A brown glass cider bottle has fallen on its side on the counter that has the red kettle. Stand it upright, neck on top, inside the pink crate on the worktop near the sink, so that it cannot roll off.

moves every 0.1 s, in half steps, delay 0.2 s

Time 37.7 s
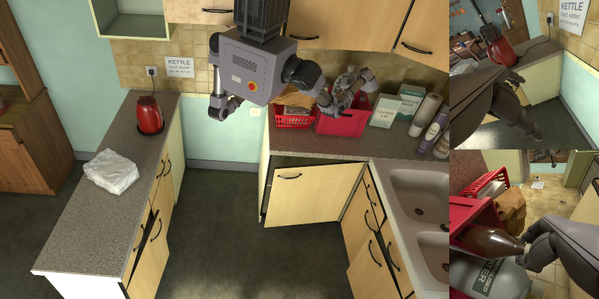C544 R687759653524558578404500530022t515528624i522566626m505564625r488558621l469559609e638725560 L510785664504596528600496498096t515512623i526395624m505394625r484394622l460398603e497746578

R502554500
R502540500
R502526502
R502510502
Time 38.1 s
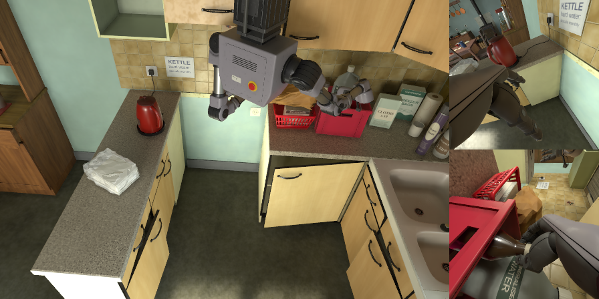C544 R687774653524557578405500530022t515528624i522566626m505564625r488558621l469559609e638722563 L510785664505596528600496498096t515512623i526395624m505394625r484394622l460398603e497746578

hold
hold
R509504512t502525491i499482494m500491496r500499500l500499500
R514506524t501509498i500494499m500497499
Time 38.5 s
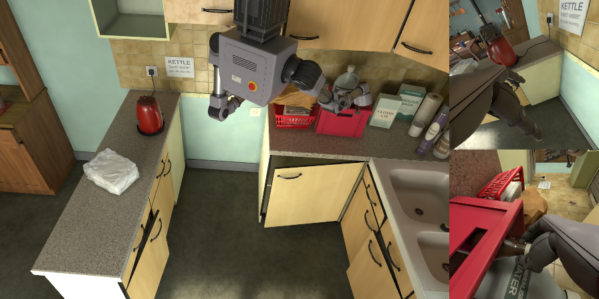C544 R687777653524557578405500530022t514528624i522566626m505564625r488558621l469559609e639721564 L510785664505596528600496498096t515512623i526395624m505394625r484394622l460398603e497746578

R510504518t501500500i500501500m500501500r500501500l500501500
Rt500500499
Rt499500500i500501500m500501500r500501500l500502500
Rt499500500i500501500m500501500r500502500
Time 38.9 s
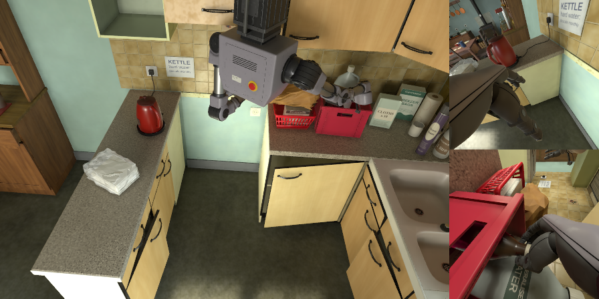C544 R689777656525557578405500530024t515527624i522567626m505564625r488558621l469560609e643713570 L510785664505596528600496498096t515512623i526395624m505394625r484394622l460398603e497746578

R496496493t500498500i500503500m500503500r500504500l499503500
R494490483t500494500i501506500m500507500r499509500l498507500
R491484469t501491500i501508500m500509500r499510500l497514500
R489476460t501490500i501509500m500511500r499511500l497514500
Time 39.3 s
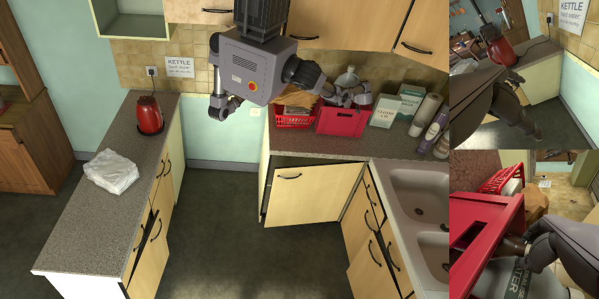C544 R689776656525557578405500530029t514524624i522569626m505567625r488562621l469563610e641718567 L510785664505596528600496498096t515512623i526395624m505394625r484394622l460398603e497746578

R484468448t501491500i501510500m500511500r499512500l497512500
R480462441t500492500i501509500m500510500r499513500l498511500
R479458433t500495500i501505500m500506500r499510500
R478456429
